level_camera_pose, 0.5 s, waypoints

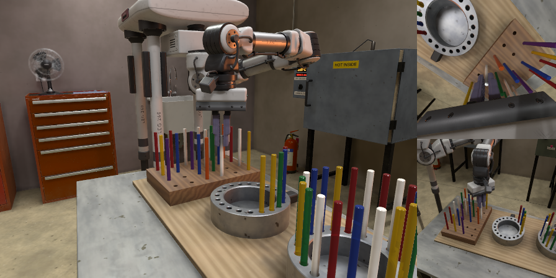R 28 157 635, -1 100 0, -99 -1 16, 9. Base. Camera 289, 0 23 97, 100 2 0
R507539409499600500401499516009 B500500500

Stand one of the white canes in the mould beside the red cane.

R507536409499600500401499516000
